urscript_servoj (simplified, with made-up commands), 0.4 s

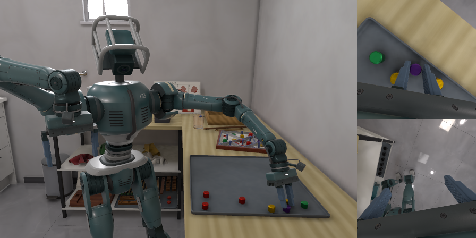R joints -21 128 34 112 -54 83 -141, 383 -291 291, 0 0 -100, 0 -100 0, 110. L joints 90 46 -115 61 -78 43 1, 643 379 37, 41 -9 -91, -20 -98 0, 26. Torso joints 439. Base. Camera 1091 -431 583, -79 55 -26, 57 82 1
right: servoj([-0.3705, 2.2412, 0.5948, 1.9597, -0.9498, 1.4517, -2.4683])
right: rq_move(0)
left: servoj([1.5685, 0.8011, -2.0064, 1.0630, -1.3584, 0.7538, 0.0224])
left: rq_move(195)
set_torso([0.439])
set_base([0.000, 0.000, 0.0000])

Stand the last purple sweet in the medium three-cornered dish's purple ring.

left: servoj([1.5637, 0.8001, -2.0055, 1.0613, -1.3583, 0.7500, 0.0209])
left: rq_move(202)
set_base([0.000, 0.000, 0.0001])
